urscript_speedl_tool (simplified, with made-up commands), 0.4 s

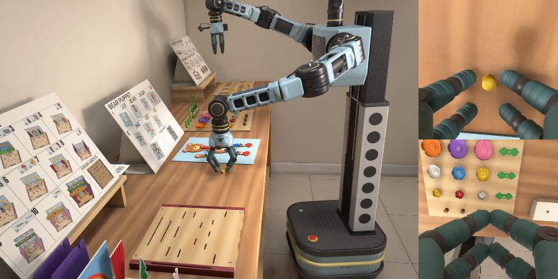R 32 218 1737, 3 100 0, 10 0 99, 0, tips 19 -5 130, 19 8 130, -19 6 130, -19 -7 130. L 11 538 1103, 0 100 1, -99 0 14, 22, tips 19 19 131, 19 -19 131, -19 -18 131, -19 19 131. Base. Camera 1343, -3 37 93, 100 7 0

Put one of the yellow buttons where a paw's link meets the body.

right: speedl(in_tool([0.000, 0.000, 0.000, 0.00, 0.00, 0.00]), a=5)
right: rq_move(255)
right: set_thumb([0.000, 0.000, 0.000])
right: set_index([0.000, 0.000, 0.000])
right: set_middle([0.000, 0.000, 0.000])
right: set_ring([0.000, 0.000, 0.000])
left: speedl(in_tool([-0.016, -0.001, 0.000, 0.00, -0.03, 0.00]), a=5)
left: rq_move(206)
left: set_thumb([0.000, 0.000, 0.000])
left: set_index([0.000, 0.000, 0.000])
left: set_middle([0.000, 0.000, 0.000])
left: set_ring([0.000, 0.000, 0.000])
set_base([0.000, 0.000, 0.000])
